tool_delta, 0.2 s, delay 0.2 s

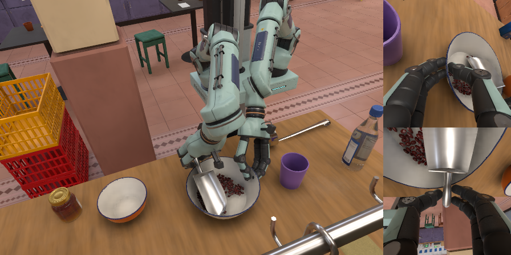R -36 587 554, -28 88 38, -91 -12 -39, 18, tips 0 -21 177, 15 19 178, -15 20 179. L 132 627 510, -16 70 -70, -81 -50 -32, 0, tips 0 11 176, 15 -8 177, -15 -9 177. Camera 683, -5 64 77, 100 9 0

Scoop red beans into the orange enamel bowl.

R500500500500500500482t500528486i500480491m500478491 L500500501500500500501t500472483i500520490m500519491
